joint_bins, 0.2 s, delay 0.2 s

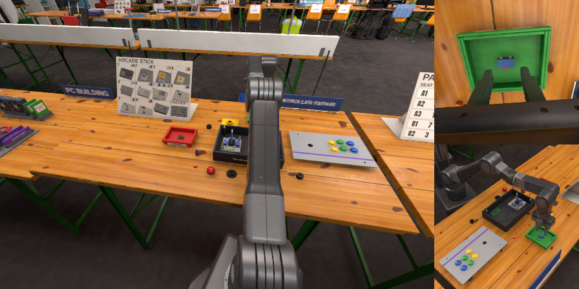R joints -22 67 20 0 93 -85, 771 213 61, 0 0 -100, 96 29 0, 40. Torso joints 380. Base. Camera -92 39 569, 67 33 -67, 45 -90 0

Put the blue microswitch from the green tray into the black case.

127 129 132 128 123 131 92 128 128 128 128
